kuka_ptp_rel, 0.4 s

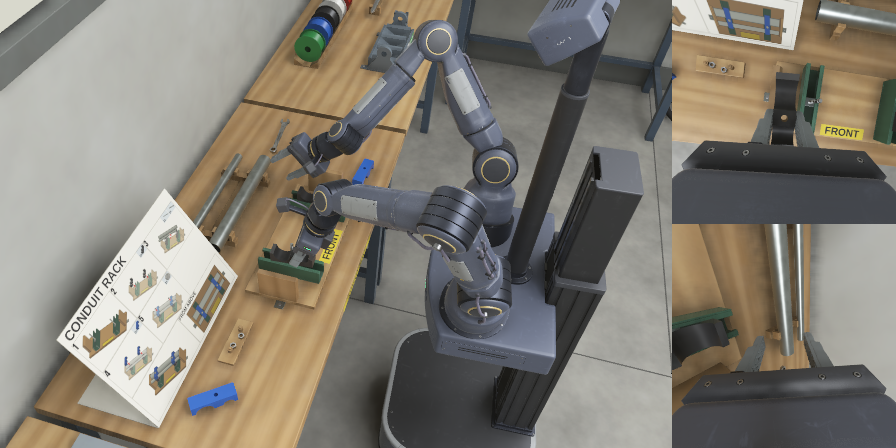R joints -1 35 15 108 67 -34 15, 605 -146 122, 76 -5 -64, 64 -4 76, 56. L joints 9 17 26 112 132 -44 44, 477 171 153, 39 -1 -92, 0 -100 1, 30. Torso joints 507. Base. Camera 193 1067 1245, 15 -67 -73, -97 -23 1

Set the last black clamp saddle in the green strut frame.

L: PTP_REL {A1 -1.51, A2 0.42, A3 0.44, A4 0.76, A5 -1.69, A6 0.61, A7 0.68}
L: GRIP(24.7)
